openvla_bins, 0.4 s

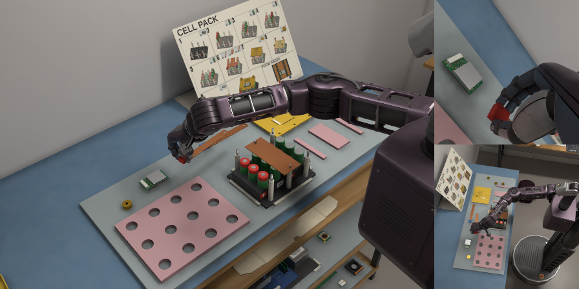R -84 31 1132, 11 70 71, -75 -41 52, 14, tips 13 27 104, 20 54 105, 5 54 105, -9 35 47, -18 34 43. Base. Camera 1708, -4 -76 -65

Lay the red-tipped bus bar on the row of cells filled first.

162 124 105 126 83 94 0 128 128 128 128 128 128 128 128 128 128 128 128 128 128 128 128 128 128
